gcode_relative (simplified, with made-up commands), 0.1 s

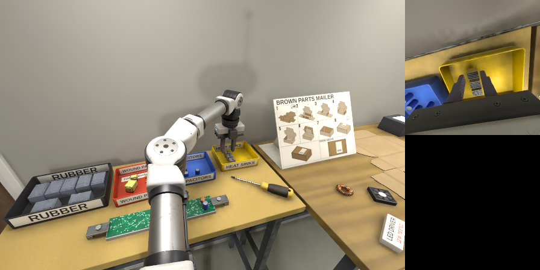R 851 -259 893, 0 0 -100, 4 -100 0, 35. Base. Camera 259 -19 1338, 84 -18 -51, -21 -98 0

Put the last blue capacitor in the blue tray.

G91 G1 X-11.2 Y6.8 Z9.9 A0.0 B0.0 C0.0 S29.8
